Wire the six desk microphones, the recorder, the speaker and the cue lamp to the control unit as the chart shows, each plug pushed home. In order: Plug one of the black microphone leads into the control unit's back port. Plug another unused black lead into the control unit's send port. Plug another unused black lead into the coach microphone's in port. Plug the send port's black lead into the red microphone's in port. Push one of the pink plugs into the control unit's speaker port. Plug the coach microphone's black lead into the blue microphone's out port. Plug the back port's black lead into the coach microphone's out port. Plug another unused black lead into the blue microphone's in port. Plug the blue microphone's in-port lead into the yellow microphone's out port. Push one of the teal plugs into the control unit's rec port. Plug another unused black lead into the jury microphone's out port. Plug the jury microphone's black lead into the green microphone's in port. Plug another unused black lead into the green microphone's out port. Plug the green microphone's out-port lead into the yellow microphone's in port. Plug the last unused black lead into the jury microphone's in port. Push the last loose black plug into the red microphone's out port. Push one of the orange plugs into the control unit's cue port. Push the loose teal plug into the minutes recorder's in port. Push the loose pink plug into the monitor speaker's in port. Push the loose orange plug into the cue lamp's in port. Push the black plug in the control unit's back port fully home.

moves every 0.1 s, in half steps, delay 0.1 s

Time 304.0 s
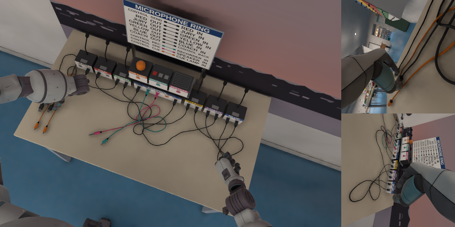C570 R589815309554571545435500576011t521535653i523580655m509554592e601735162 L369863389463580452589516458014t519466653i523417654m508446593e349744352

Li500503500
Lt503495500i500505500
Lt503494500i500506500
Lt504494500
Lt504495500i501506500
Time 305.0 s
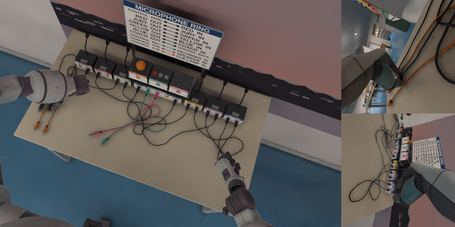C570 R589815309554571546435500576011t521535653i523580655m509554592e601735162 L369864389463580452589516458001t517458653i524427655m508446591e349745352

Li503516494m500500496
Lt506481494i503516494m500500496
Li503517494m500500496
Lm500500496
hold
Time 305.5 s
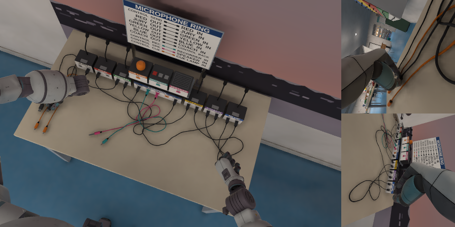C570 R589815309554571546435500576011t521535653i523580655m509554592e601735162 L369864388463580453589517458000t518457653i525428655m508446584e349745352

Lm501500496
hold
L498498501500498500500m500499497
L498488501500494500500
L499478503500488500500t504484496i501515495m500499498
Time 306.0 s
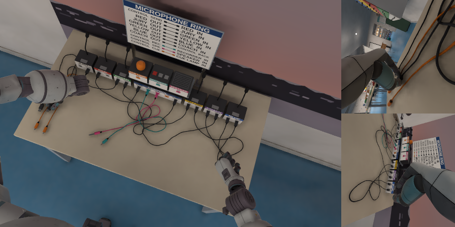C570 R589815309554571545435500576011t521535653i523580655m509554592e601735162 L369863389463580452590517460000t518457653i525428655m509445580e349744352

L499470503500482500500t504490497i500509497m500499498
L500474504500472500500t504491498i501508498m500499499
L500482506500466500500t504491498i501508498
L501488508500462500500t503490497i501509497
L498492507499460498500i501508497
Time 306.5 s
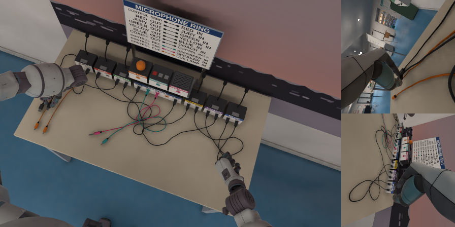C570 R589815309554571545435500576011t521535653i523580655m509554592e601735162 L369857390477580445597517483002t519458653i524427655m509444578e349744351

L498492507499460498500t502491498
L498492505498460501500
L500492504498460501500
L500494504500460500500
L500492504500460500500
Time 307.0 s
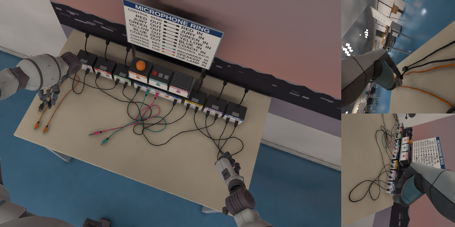C570 R589815309554571545435500576011t521535653i523580655m509554592e601735162 L370855391498580440597517519002t519458653i524427655m509444578e349748351

L497492503499460498500
L497494503499460498500
L497492503500460500500t502490497i501509497
L500492504500460500500t502491498i501508498
L500492506499460498500
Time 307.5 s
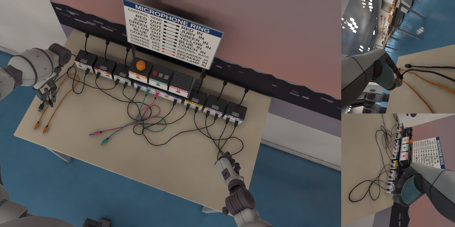C570 R589815309554571546435500576011t521535653i523580655m509554592e601735162 L371853392519580444584517552002t519458653i524427655m509444578e347752350

L500492506499460498500t502490497i501509497e494506496
L500492506499460498500t502491497i501509497e492504496
L503492508499460498500t502489497i502510497
L503494508499460498500t502487497i502512497
L504494511500460500500t503485496i502513496
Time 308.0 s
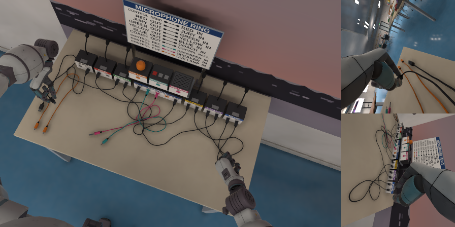C570 R589815309554571545435500576011t521535653i523580655m509554592e601735162 L372851395539580454560516579002t518458653i524427655m509444578e345754348

L506494517500460500500t503484495i502515495
L510498522499458498500t503486496i502514496
L513502525499458498500t503484495i502515495
L515502529499460498500t504483495i503517494
L515502531499460498500t504482494i503518493
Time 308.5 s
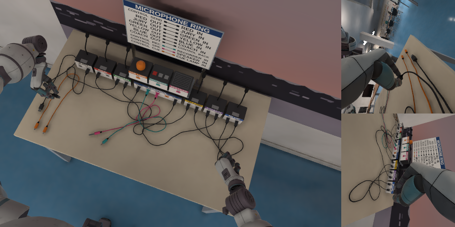C570 R589815309554571545435500576011t521535653i523580655m509554592e601735162 L376850401552580471528517595001t518457653i524427655m509444578e344757347

L515502529502460499500
L517502528502460499500
L517500528501460497500
L516502526499458498500
L516502526502458499500
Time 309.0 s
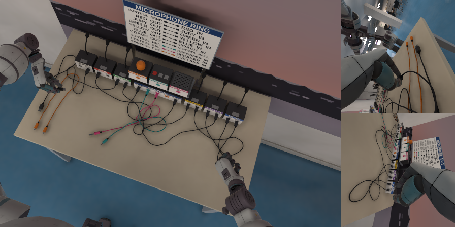C570 R589815309554571546435500576011t521535653i523580655m509554592e601735162 L381850410559580491492517598001t518458653i524428655m509444578e341760345

L515502524502460499500
L515502522501460497500
L517502524501460497500e457490482
L517500524502458499500e454488479
L519500523502458499500e453490477
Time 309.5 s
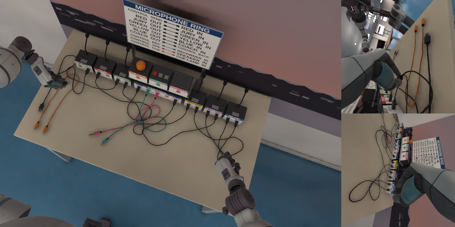C570 R589815309554571545435500576011t521535653i523580655m509554592e601735162 L385851417558580513457517589001t518458653i524428655m509444578e331758340

L517500524501460497500
L517504524501460497500
L520502525502460499500
L520500525502458499500
L521500522504460499500
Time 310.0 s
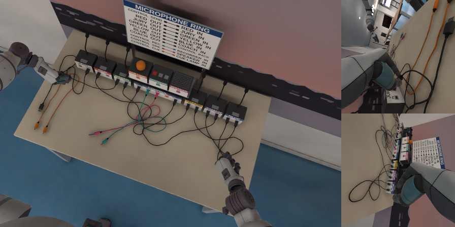C570 R589815309554571546435500576011t521535653i523580655m509554592e601735162 L390852425549581533428517568001t518458653i524428655m509444578e322757335

L519502523504460499500
L522504524502462499500
L526510525501466497500
L530516523501470497500
L527522522502476499500
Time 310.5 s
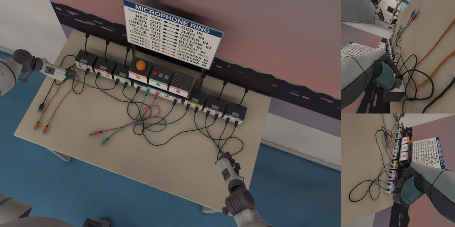C570 R589815309554571545435500576011t521535653i523580655m509554592e601735162 L395854432537580547411517541001t518458653i524428655m509444578e317757331

L523520517503484501500
L517514511503490501500
L510508503502494499500t505484495i502514495
Lt505489497i502509497
L499500498t504491498i501507498
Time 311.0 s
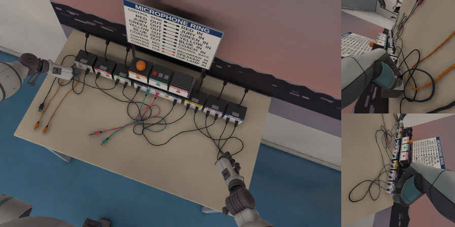C570 R589815309554571545435500576011t521535653i523580655m509554592e601735162 L398857435532580551407516533002t518458653i524427655m509444578e319759331

hold
hold
hold
L503500503499494503500
L506500504499488503500
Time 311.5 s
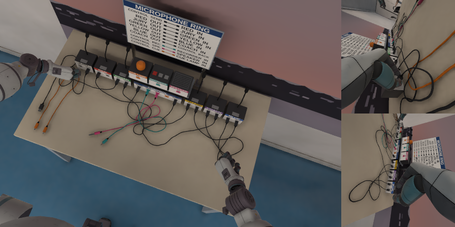C570 R589815309554571545435500576011t521535653i523580655m509554592e601735162 L398857435531580551407516532002t519458653i524427655m509444578e318759331

L506498511499488503500
L506500515
L509498518500498500500
L508500516
hold
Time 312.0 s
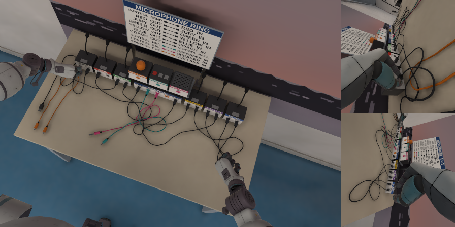C570 R589815309554571545435500576011t521535653i523580655m509554592e601735162 L400857438528581552405515527002t520458653i524427655m509444578e320759333

Lt501489497i501510497
Lt501487496i502512496
Lt502486496i503514496
Lt503481494i503518494m500500501
L503502508t504471489i504528488
